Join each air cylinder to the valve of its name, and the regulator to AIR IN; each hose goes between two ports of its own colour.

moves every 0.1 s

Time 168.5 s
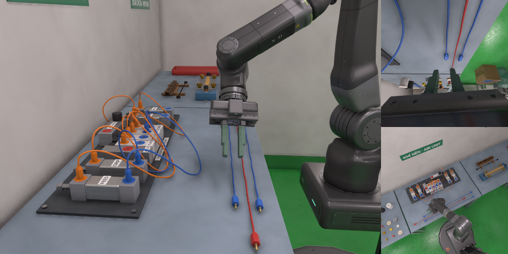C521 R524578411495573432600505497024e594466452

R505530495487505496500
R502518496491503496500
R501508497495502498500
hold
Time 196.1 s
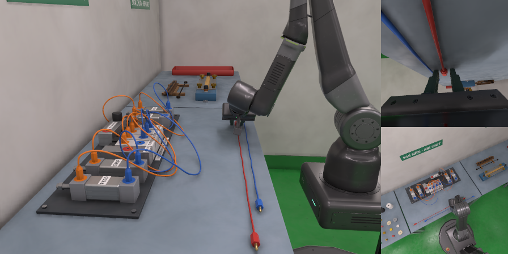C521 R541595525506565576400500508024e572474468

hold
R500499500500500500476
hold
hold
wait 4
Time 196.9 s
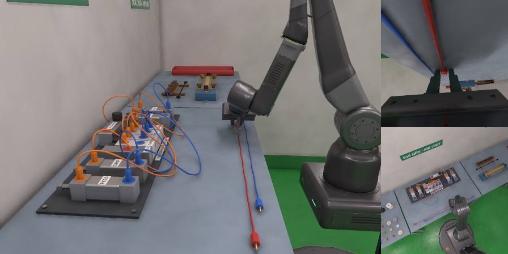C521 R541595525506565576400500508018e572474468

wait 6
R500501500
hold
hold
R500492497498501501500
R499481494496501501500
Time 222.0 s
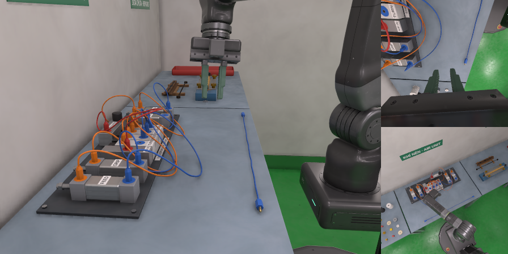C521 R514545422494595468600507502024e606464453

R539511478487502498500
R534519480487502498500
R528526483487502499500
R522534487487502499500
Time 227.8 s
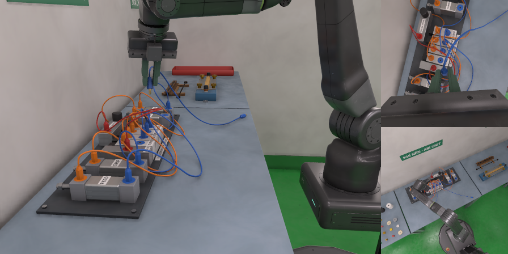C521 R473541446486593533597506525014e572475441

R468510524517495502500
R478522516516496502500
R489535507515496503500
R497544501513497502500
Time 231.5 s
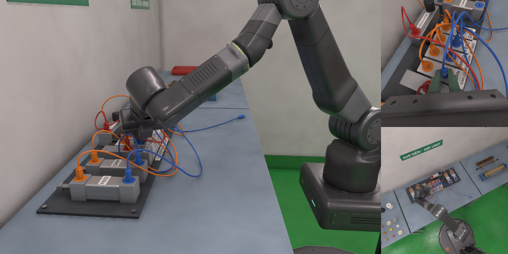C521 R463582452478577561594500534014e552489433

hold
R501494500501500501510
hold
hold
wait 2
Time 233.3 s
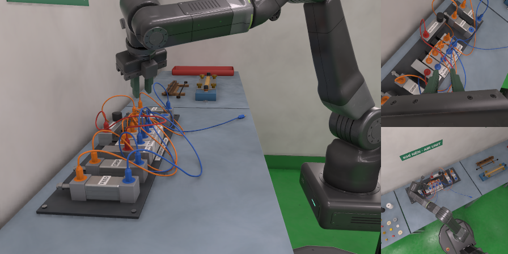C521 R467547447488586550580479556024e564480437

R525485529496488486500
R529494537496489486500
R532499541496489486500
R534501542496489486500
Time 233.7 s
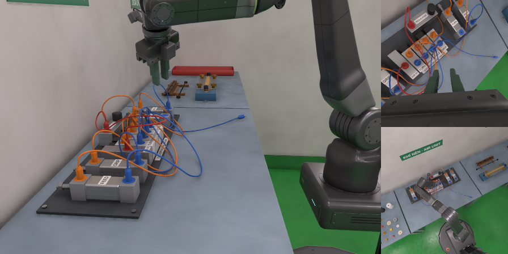C521 R480542463500591542561467572024e571475445

R534502543496489486500
R534502543496489486500
R534501543496489486500
R534501543496489486500
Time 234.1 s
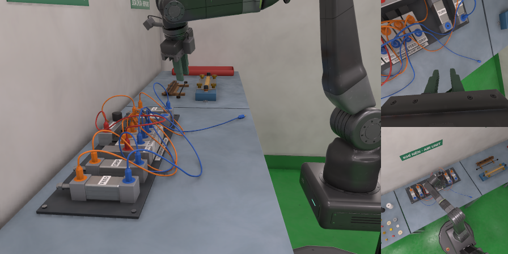C521 R495543482513592537539461583024e578471453

R534500543496488487500
R534501543496488486500
R535501543497489486500
R534501543497489486500
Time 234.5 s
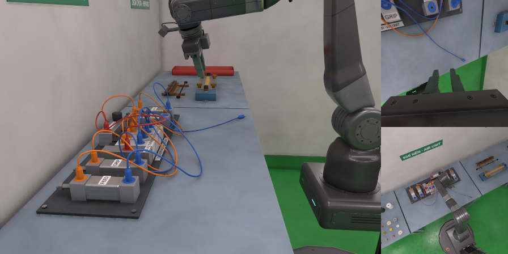C521 R510544502525591534516461591024e582470459

R534500543496489486500
R533501543496488486500
R531506540497488486500
R528512536497489486500
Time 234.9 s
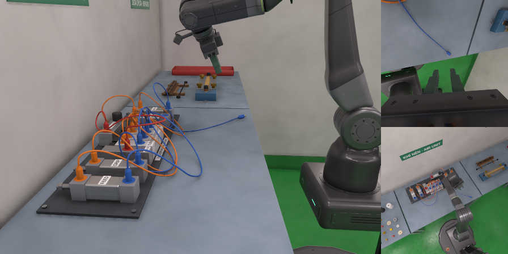C521 R523544518537587534494466594024e583470465

R523519530496489486500
R520526525496488486500
R516534520497488486500
R513541515497489486500
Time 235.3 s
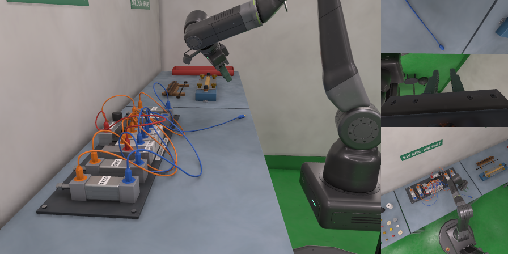C521 R533557532550579537468477592024e577473471

R510547511496489487500
R508549508496488487500
R508544507496488487500
R508537506496489487500
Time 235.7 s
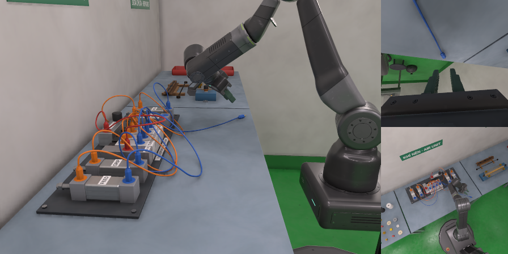C521 R537577537559570542449491586024e564480476

R506525505497492490500
R504513503498495494500
R503505501499497497500
hold
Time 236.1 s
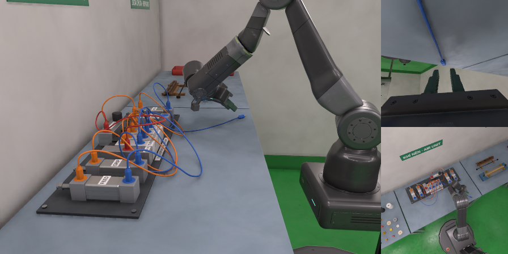C521 R539585539562564545441501581024e558484478

hold
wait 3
R501499498
hold
hold
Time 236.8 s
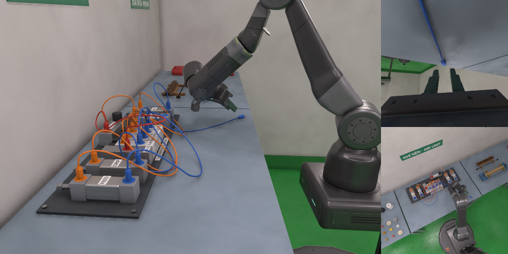C521 R539585538562564545441501581024e558484478

hold
R507503503500499501500
R513507507500497501500
R518511510500496500500
R519513511500496500500
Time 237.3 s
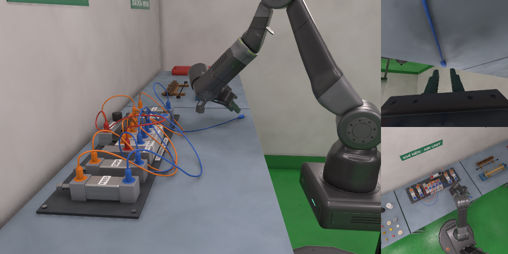C521 R543588541560564547438500579024e560483480

R516513510
R511512506501499500500
R506510503501499500500
R504507502
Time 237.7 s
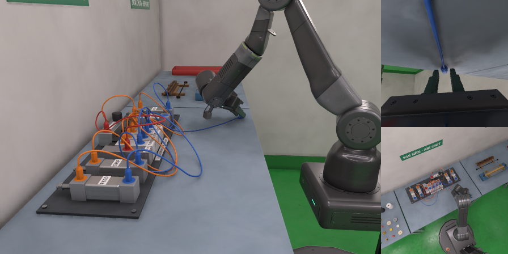C521 R548594544559564549436500577024e559485483

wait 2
R501499499
hold
R501499499500500500476
hold
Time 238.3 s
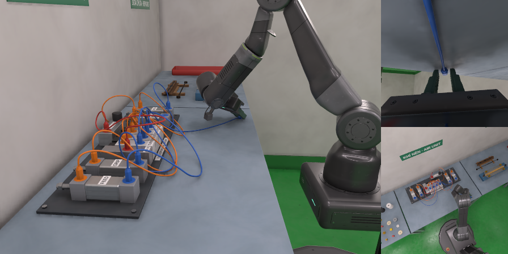C521 R549595545559564549436500577024e559485483

hold
hold
hold
hold
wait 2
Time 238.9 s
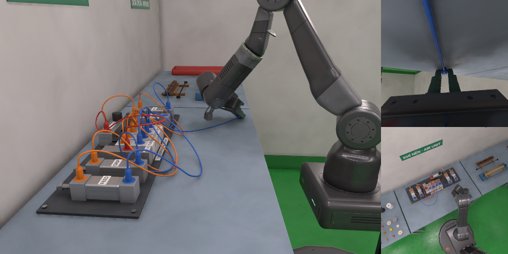C521 R549595545559564549436500577014e559485483

R498492498499500502500
R496482496498500503500
R492471494496500505500
R487463492494501508500
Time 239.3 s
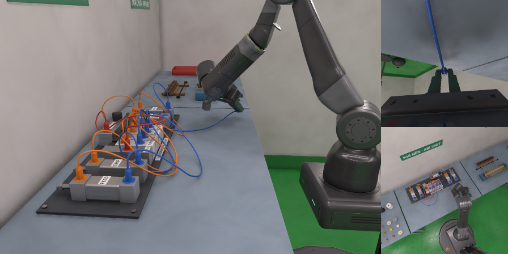C521 R546585543555570546436500577014e564481480

R482458491492501510500
R479458490491501512500
R477458490490501514500
R475458490489500514500
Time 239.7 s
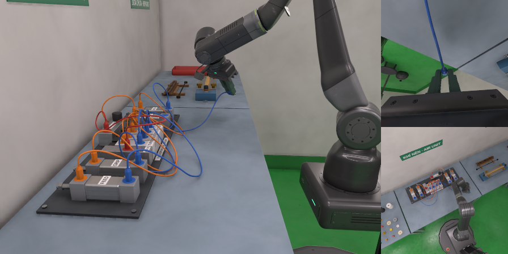C521 R536567539540585534437499578014e577473474

R473460490489501514500
R472463489489501514500
R469467488489501515500
R466471486489501515500
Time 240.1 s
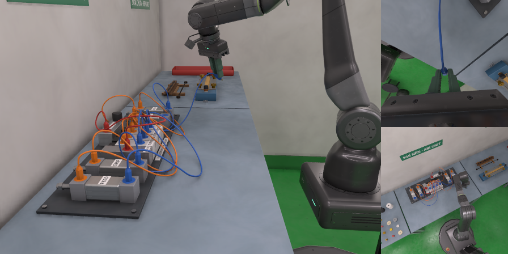C521 R522551534520596518439498579014e583471472

R462475485489501514500
R459480484489500514500
R457485483489501515500
R455488482489501515500
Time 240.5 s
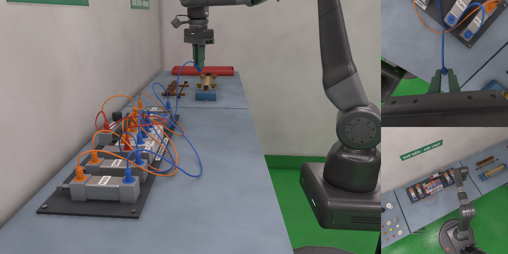C521 R503543526499600501440499580014e580472473

R452492482489501515500
R450495481489501515500
R452498482489501515500
R456502483489501515500
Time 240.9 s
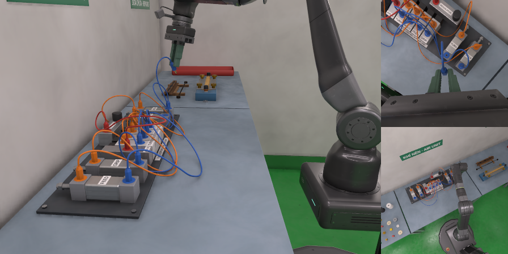C521 R482541519477596485441499581014e573475476

R467512488489501515500
R480523493489501515500
R493535498489501515500
R501543500490501514500
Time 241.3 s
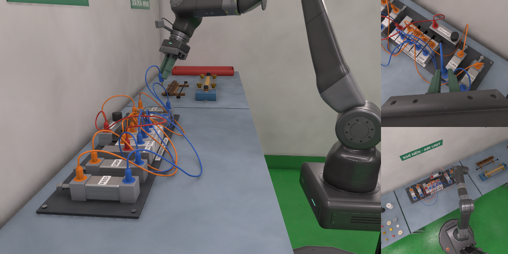C521 R474553516457585470442499581014e571477480

R504545501492501511500
R504542501494501508500
R504536501496501505500
R504530500498500503500
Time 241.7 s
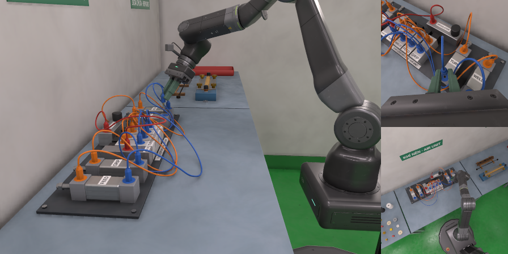C521 R475569517448577463443500582014e569479485

R503521499
R502512499
R502505499
hold
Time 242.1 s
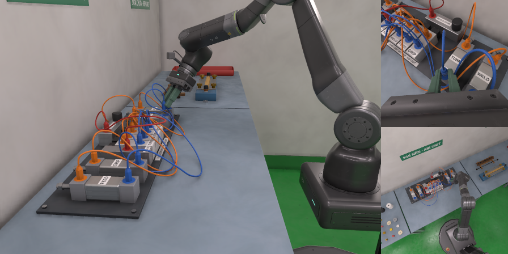C521 R475576516447576463442500582014e567481487

hold
hold
R501497499500495500500
R500496500500490500500
R500497500500486500500
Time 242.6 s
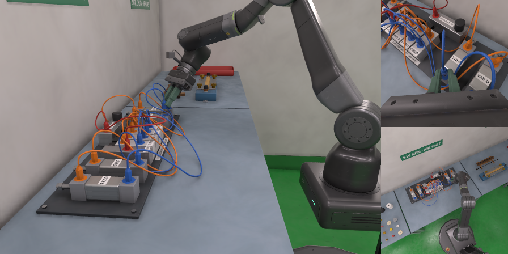C521 R475575516449576460438500579014e566482488

R501498499500484500500
R501501499500485500500
R501502499499488500500
R501501499499493500500
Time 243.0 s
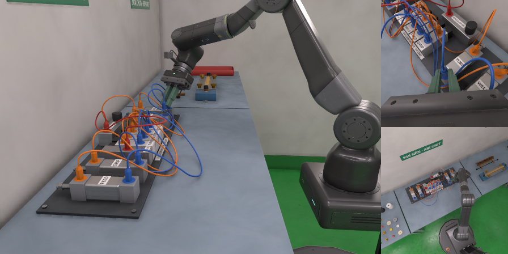C521 R475576517460576449421500561014e561486492

R501500499
hold
hold
R500502499
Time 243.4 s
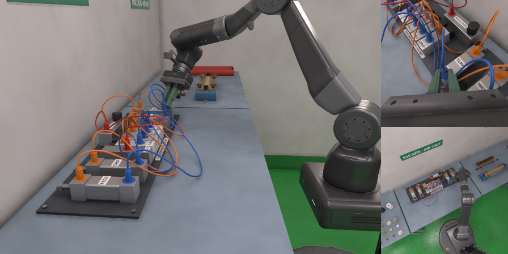C521 R475576517462576448420501560014e561487493

R500506498
R501508498
R501507499
hold
